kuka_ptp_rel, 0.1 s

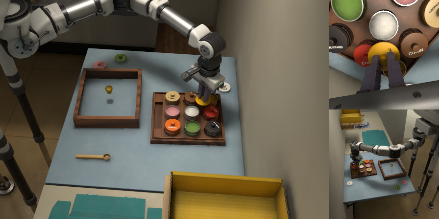R joints -30 98 97 81 80 84 94, 821 -104 98, -1 -1 -100, -59 81 0, 12. Torso joints 660. Base. Camera 573 -955 1026, 9 65 -75, 99 -11 2

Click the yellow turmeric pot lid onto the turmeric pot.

PTP_REL {A1 0.13, A2 -0.35, A3 0.14, A4 -2.56, A5 0.06, A6 0.19, A7 2.40}
GRIP(6.4)
